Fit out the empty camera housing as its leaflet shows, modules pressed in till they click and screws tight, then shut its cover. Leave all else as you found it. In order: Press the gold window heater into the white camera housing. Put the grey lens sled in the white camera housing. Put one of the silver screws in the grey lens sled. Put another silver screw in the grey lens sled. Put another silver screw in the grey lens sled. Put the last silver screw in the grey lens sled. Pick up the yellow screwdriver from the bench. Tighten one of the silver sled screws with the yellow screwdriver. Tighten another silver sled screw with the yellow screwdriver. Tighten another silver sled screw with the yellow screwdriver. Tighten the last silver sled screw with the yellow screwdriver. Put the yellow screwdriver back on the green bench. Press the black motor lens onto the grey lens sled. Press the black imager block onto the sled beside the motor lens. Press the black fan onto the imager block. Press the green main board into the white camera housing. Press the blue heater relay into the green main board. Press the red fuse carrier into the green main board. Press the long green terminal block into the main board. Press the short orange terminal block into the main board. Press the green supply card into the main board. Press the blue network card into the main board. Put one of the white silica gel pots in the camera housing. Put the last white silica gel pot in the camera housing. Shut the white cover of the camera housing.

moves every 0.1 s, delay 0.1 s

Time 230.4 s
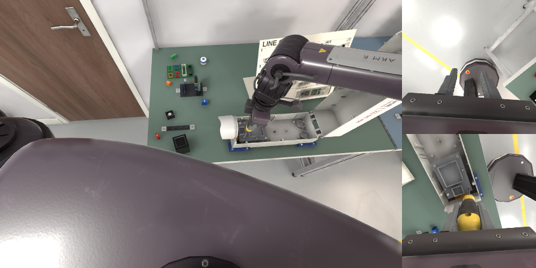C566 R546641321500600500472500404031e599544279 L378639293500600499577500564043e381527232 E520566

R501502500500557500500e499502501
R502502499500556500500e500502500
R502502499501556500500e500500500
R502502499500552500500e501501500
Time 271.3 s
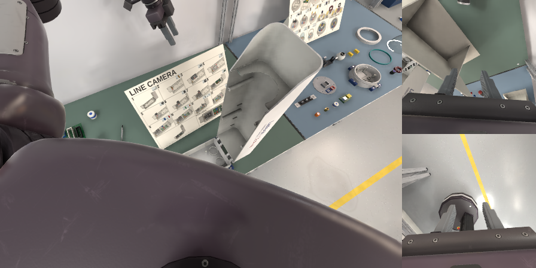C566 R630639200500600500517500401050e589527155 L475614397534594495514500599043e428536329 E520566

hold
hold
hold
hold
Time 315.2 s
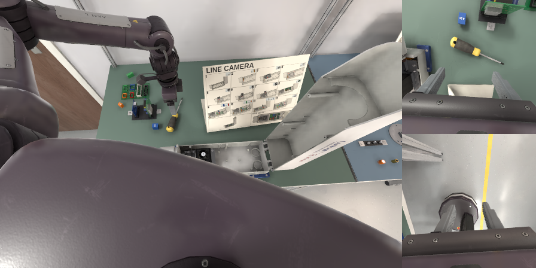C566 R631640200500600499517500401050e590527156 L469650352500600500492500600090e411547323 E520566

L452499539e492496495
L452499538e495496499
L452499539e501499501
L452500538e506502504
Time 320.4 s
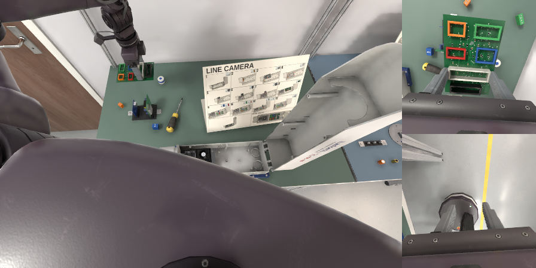C566 R631640200500600499517499401050e590528155 L442635377499600501491499600076e405540318 E520566

L548500462499501499500e506499504
L548500462e510500507
L548500462e515501510
L548499462e520500512
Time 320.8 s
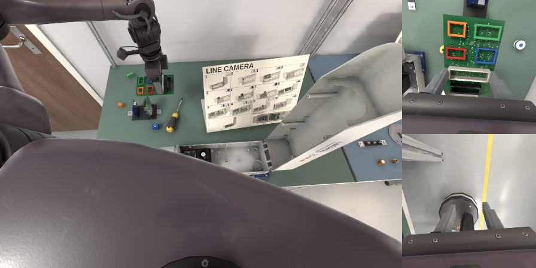C566 R631640200500600499517499401050e590528155 L463635360500600500492500600076e406540319 E520566

L548499461e523500513
L547499462e528500514
L546500462500501500500e533500515
L547499463e540496515
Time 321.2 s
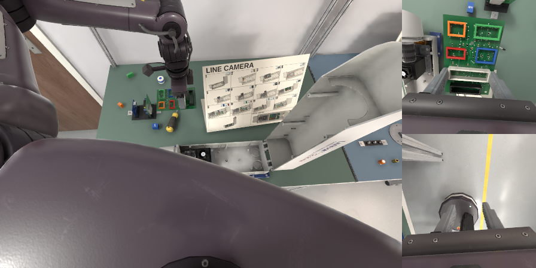C566 R631640200500600499517499401050e590527155 L485634343500600500492500600076e416539325 E520566

L548500463e547491513
L547500462e547497511
L546499462e547503508
L547499463e555497503
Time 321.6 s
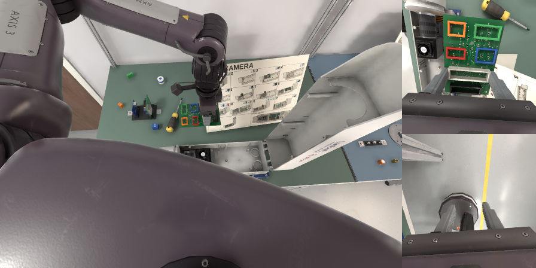C566 R630641200500600499517499401050e589528156 L506635327500600500493500600076e436538331 E520566

L546500463e557493498
L546500463e556497494
L544510465500501499500
L539524468
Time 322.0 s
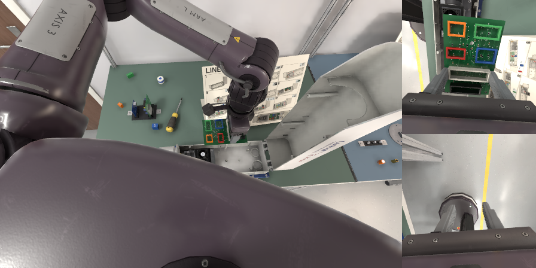C566 R630640200500600499517499401050e589527156 L528636310500600500493500600076e460536331 E520566

L529538476
L518550484
L510555491
L506553494
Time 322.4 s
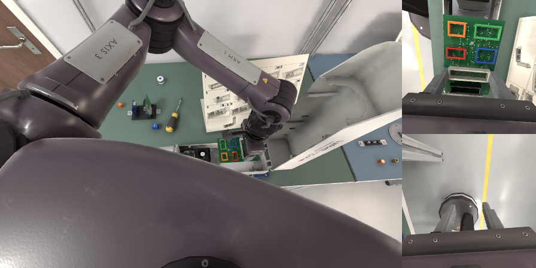C566 R630640201500600499517499401050e589527156 L540655301500600500494500600076e478549326 E520566

L503546496
L500537498
L499528500
L498522501
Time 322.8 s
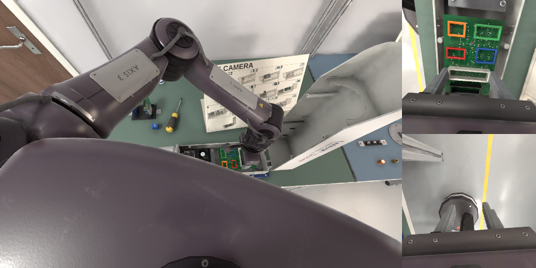C566 R630640200500600499517499401050e589527156 L542674299500600500494500600076e483562321 E520566

L498514500500500500500
L498505499
L498500500
hold
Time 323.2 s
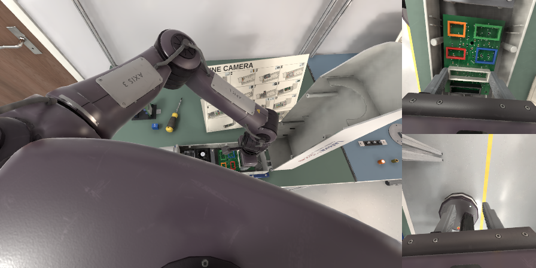C566 R630640200500600499517499401050e589527156 L542679299500600500494500600076e484567320 E520566

hold
hold
hold
L498499501
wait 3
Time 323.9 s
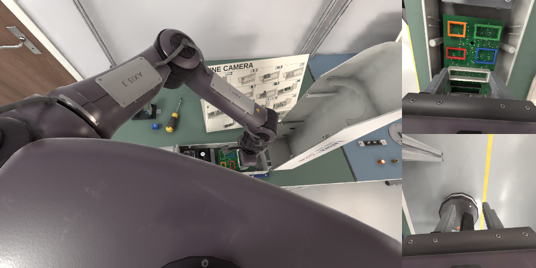C566 R630640200500600499517499401050e589527156 L541679300500600500494500600076e484567320 E520566

L498501499
L498502500
L498503500
L498503500
L499504499e498507498
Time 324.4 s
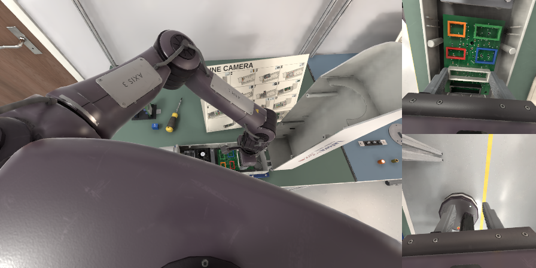C566 R630640200500600499517499401050e589527156 L541681300500600500494500600076e484567320 E520566

L499504499e499510497
Le499506498
hold
hold
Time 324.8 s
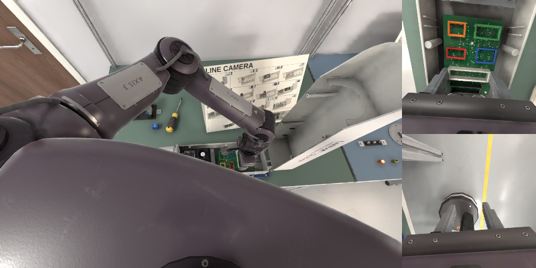C566 R630640200500600499517499401050e589527156 L541683300500600500494500600076e483570319 E520566

hold
L499501499
L499503499
L499504499
L499504499
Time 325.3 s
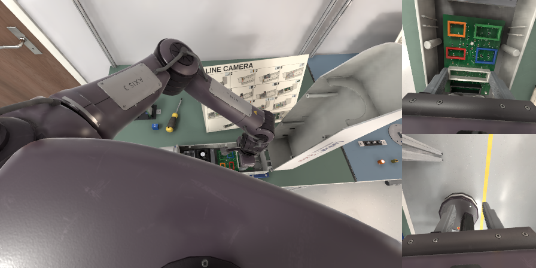C566 R630640200500600499517499401050e589528156 L541683300500600500494500600076e483571319 E520566

L499506499
L498507499
L498507499
hold
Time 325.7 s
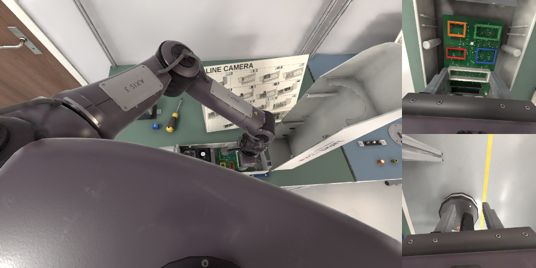C566 R630640201500600500517500401050e590528156 L541684301500600501494499600076e484572319 E520566

L498505499
L498504499
L498502499
L498501499
hold
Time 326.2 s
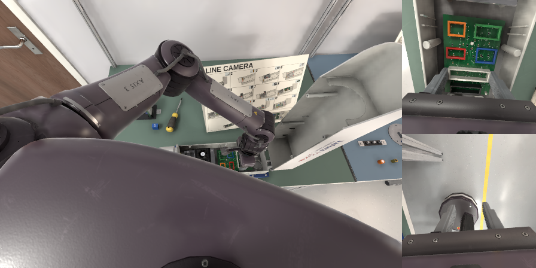C566 R630640201500600499517499401050e589528156 L541684300500600501494499600076e483572319 E520566

hold
L499499499500500500500
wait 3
L499499499500500500510
L499499499500500500506
hold
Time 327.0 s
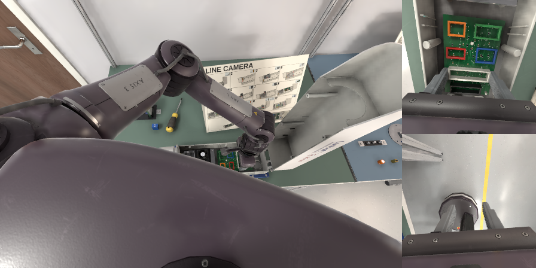C566 R630640200500600499517499401050e589527156 L541684300500600501494499600076e483572318 E520566

hold
hold
hold
L498496500
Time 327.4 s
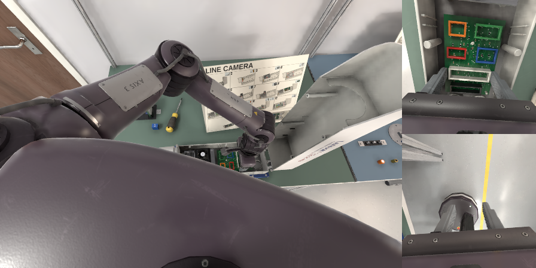C566 R630640200500600499517499401050e589528156 L541684300500600500494499600082e483572318 E520566

L498488500
L498477500
L498465500
L495455501500499500500
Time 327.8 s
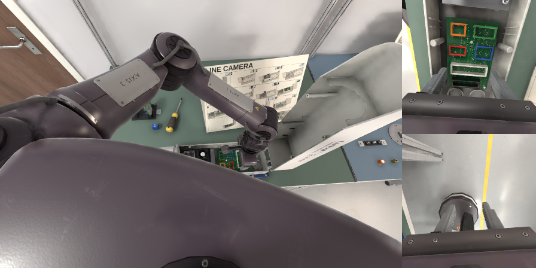C566 R630640200500600499517499401050e589528156 L541676300500600501494499600082e482569320 E520566

L487448504499497500500e482469516
L475451509499493500492e474470517
L460465515500485500500e460480517
L449481520500478500482e449490515
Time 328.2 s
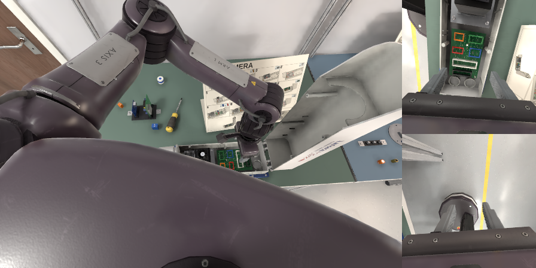C566 R630640201500600500517500401050e589528156 L533655303500600500485500599082e473556327 E520566

L443492523500474500500e442496511
L442498523500473500487e442499505
L443500523499473500500e441499499
L443500522499472500495e440496494
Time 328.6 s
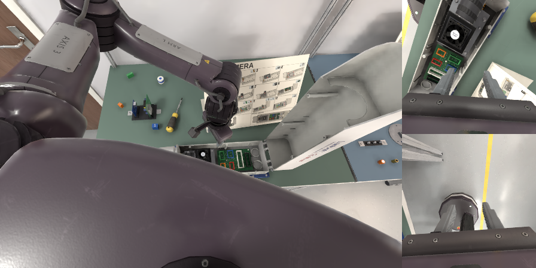C566 R630640200500600499517499401050e589528155 L509652313500600500448500585054e448553332 E520566

L443500522500472501500
L443500523500473501500
L442500523500473500500
L442500523500473500500
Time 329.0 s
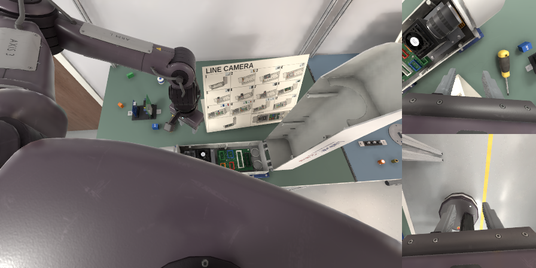C566 R630640200500600500517500401050e589528156 L484652324500600500417500555049e421552327 E520566

L442500523500473500500e455493472
L443502523500473500500
L446509522500475500500
L453519519500479500500
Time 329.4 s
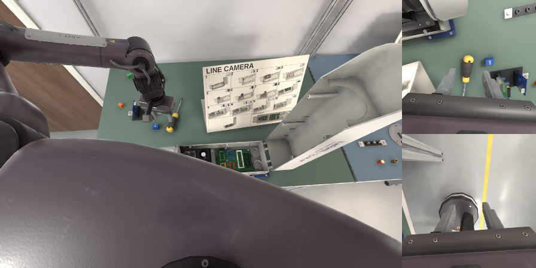C566 R631640200500600499517500401050e590528156 L459653335501600500401501516049e399550314 E520566

L466532513500487501500
L479538508501494501500
L490532504501498500500
L496520501
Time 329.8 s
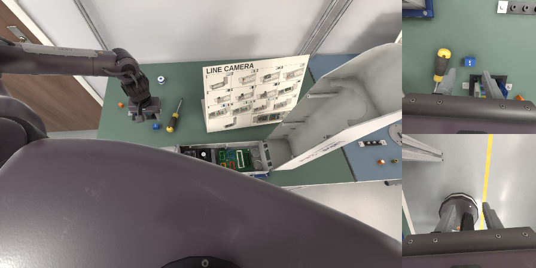C566 R631640200500600499517499401050e590528156 L446668340500600500400500499049e395554310 E520566

L499508499
hold
hold
hold
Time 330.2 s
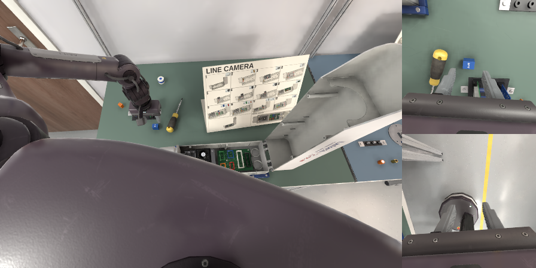C566 R631640200500600499517499401050e590528156 L446671341500600500400500499049e395556310 E520566

hold
hold
L501500499
L501500499
hold
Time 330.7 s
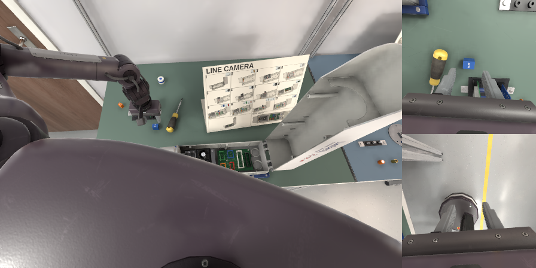C566 R631640200500600499517499401050e590528156 L446671341500600500400500499049e395556310 E520566

hold
L499510499e506500506
L499520499e510507508
L499523500e510511507
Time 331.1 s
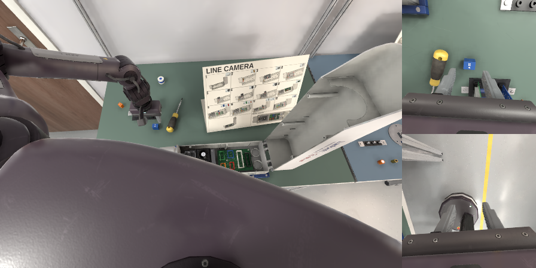C566 R631640200500600499517499401050e590528156 L446673341500600500400500499049e397556312 E520566

L499522499e509510506
L499518499
L499514499500499500468
L499508499
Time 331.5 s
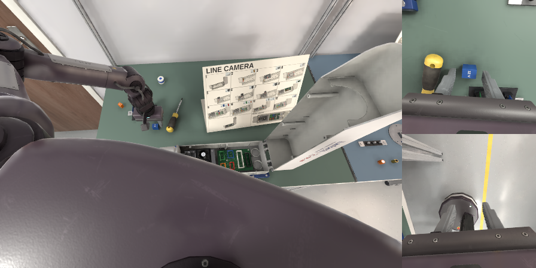C566 R631640200500600499517499401050e590528155 L446683341500600500400500499049e400560314 E520566

hold
hold
hold
hold
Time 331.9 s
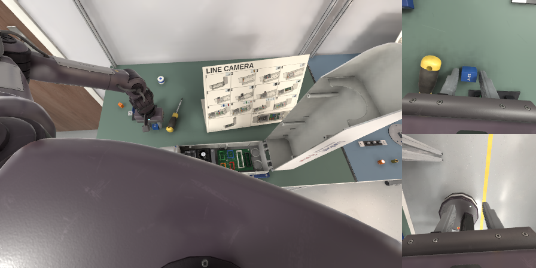C566 R631640200500600499517499401050e590528156 L446685341500600500400500498031e401561315 E520566

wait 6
L499500499
hold
hold
L499489499
L500478498500501500500
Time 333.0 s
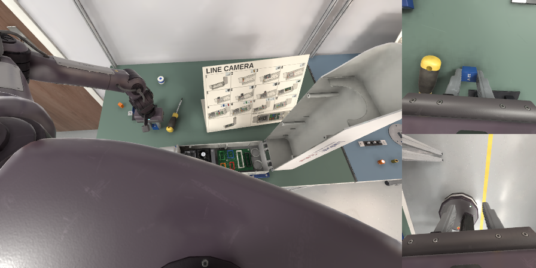C566 R631640200500600499517499401050e590528156 L446684340500600500400500498027e401561314 E520566

L504466497500504500500
L510458494500508500500
L522456491500514500500e497484500
L534461486500520500500e508487509
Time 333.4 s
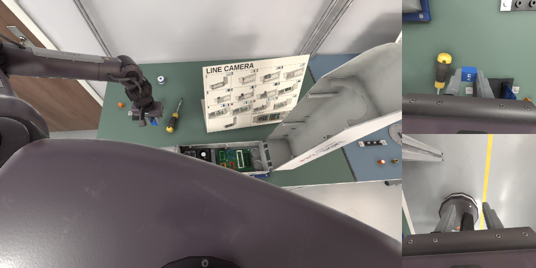C566 R631640200500600499517499401050e590528156 L449668339500600500400500507027e396556311 E520566

L546477481500524500500e523494520
L554493478499526501500
L556499477500527501500
L556500476500526500500
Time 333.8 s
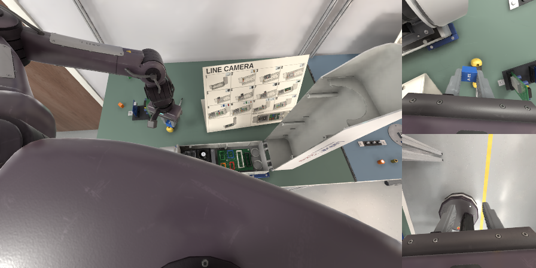C566 R631640200500600499517499401050e590528156 L471660331499600500410499544027e406553319 E520566

L556499476500526499500e552506523
L555499476500527499500e555503520
L554499476500526499500e558505514
L555499477500526500500e561506509
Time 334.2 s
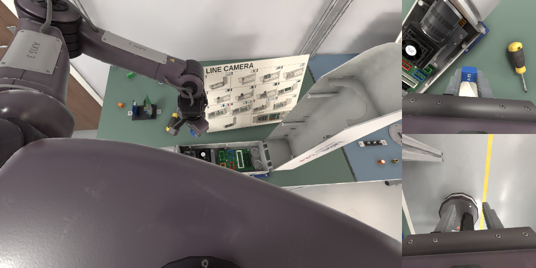C566 R630640200500600499517499401050e590528156 L496660320500600500435500576027e428555329 E520566

L555500477500526500500e562504504
L554502477500526500500e562504498
L550509479500527499500e556506493
L543519481500525499500
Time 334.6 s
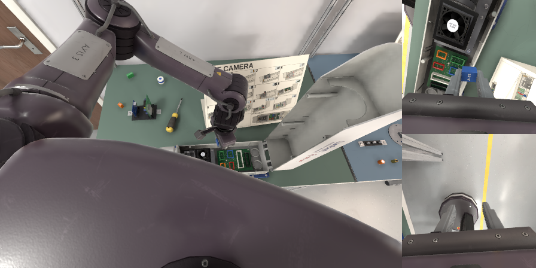C566 R630640200500600499517499401050e589528156 L520661310499600500471500596027e455558331 E520566

L527527488500517499500
L512530494500509499500
L502527499500504499500
L499520500
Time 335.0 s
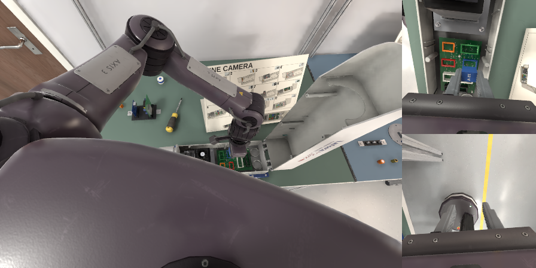C566 R630640201500600499517500401050e589528156 L531673306500600500494500600027e471564327 E520566

L499510500
L499503499
hold
hold
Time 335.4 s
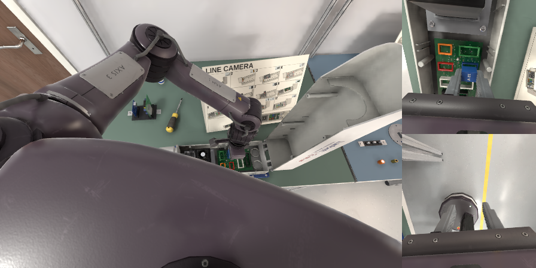C566 R630640200500600499517499401050e589528156 L531678305500600500494500600027e472568325 E520566

hold
L498501501
L498502501
L498503500
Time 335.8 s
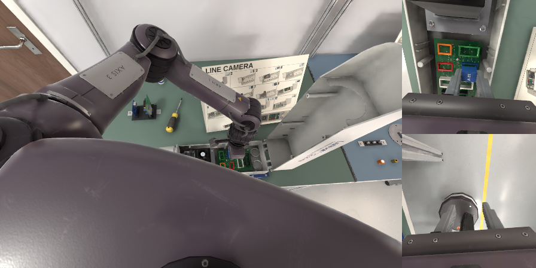C566 R630640200500600499517499401050e589528156 L531678306500600500494500600027e472568325 E520566

L499504500
L499505499
L499504499
L499505499
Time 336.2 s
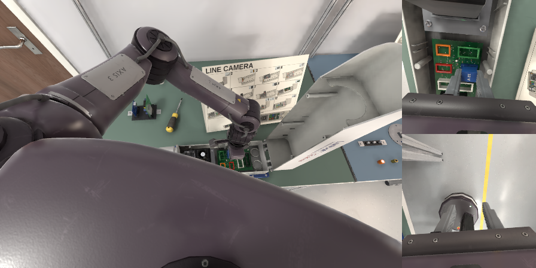C566 R630640200500600499517500401050e589528156 L531680306500600500494500600027e472569325 E520566

L499507499500500500500
L499508499
L499508499
L499507499
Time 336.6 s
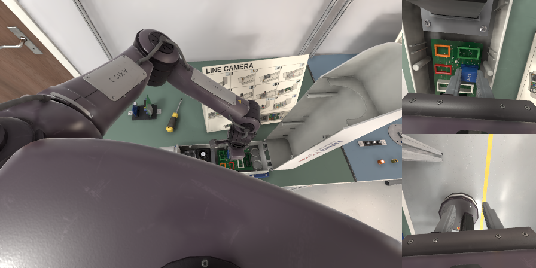C566 R630640201500600499517500401050e590528156 L532681306500600500494500600027e473570325 E520566

hold
L499503499
L499501499
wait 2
L499500499
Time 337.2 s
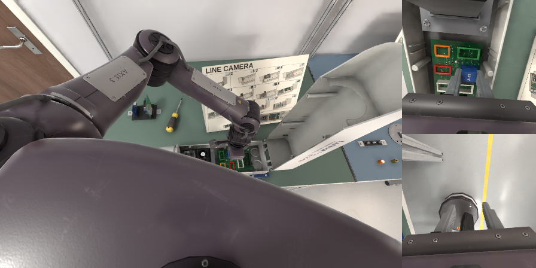C566 R630640201500600499517499401050e589528156 L531681306500600500494500600027e473570324 E520566

Le502498500
hold
hold
L499501499500500500510
L499501499500500500506
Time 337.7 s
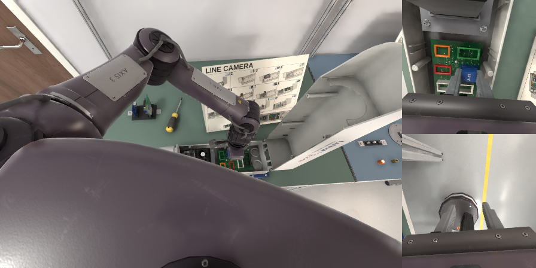C566 R630640200500600499517499401050e589528156 L531681306500600500494500600027e473569324 E520566

hold
hold
hold
hold
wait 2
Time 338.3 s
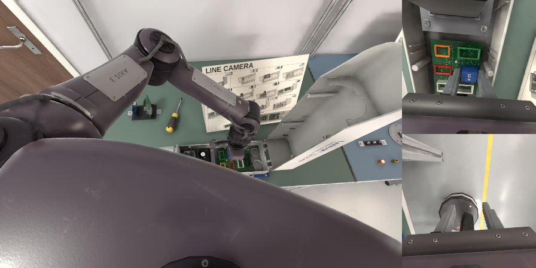C566 R630640200500600499517499401050e589528156 L531682306500600500494500600033e473569324 E520566

L498497500
L498489500
L498479500
L494468502
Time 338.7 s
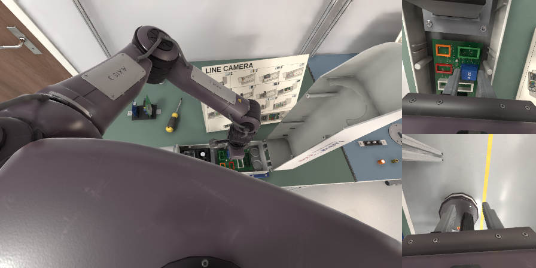C566 R630640200500600499517499401050e589527156 L531678306500600500494500600033e472568325 E520566

L488462505500499500500e485475511
L472466513e471475513
L455473519500498500500e456476513
L447477520
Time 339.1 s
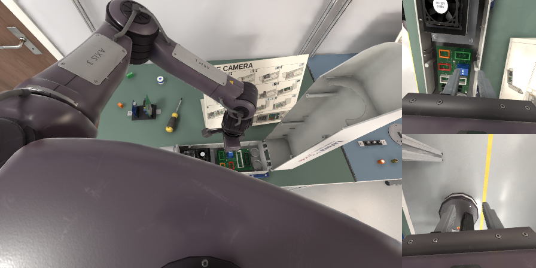C566 R630640200500600499517500401050e589528156 L522664310500600501493499600033e463559330 E520566

L444480518499499500503
L442485513500499501500
L441489508500499501506
L441493503500500500500e441488488
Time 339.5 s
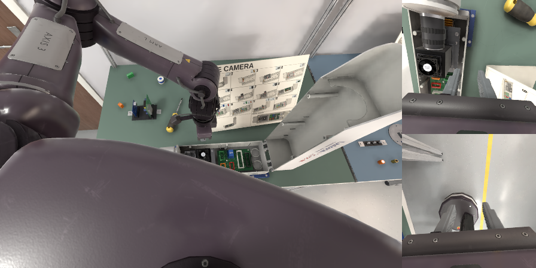C566 R630640200500600499517499401050e590528155 L498656317500600500491500600033e439550332 E520566

L439496499500501500509e442488482
L439498497e440496473
Re501502500 L439499497500500500503e436506463
L439500495500499500500e436511451
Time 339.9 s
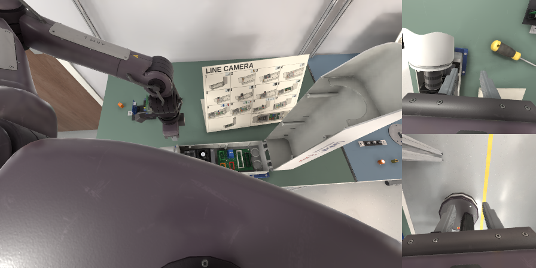C566 R630640200500600500517500401050e590528156 L471654318500600500491500600045e411546323 E520566

L438502492500497501500
L439505488500495501500
L442507486500494500500
L443510483500492500500
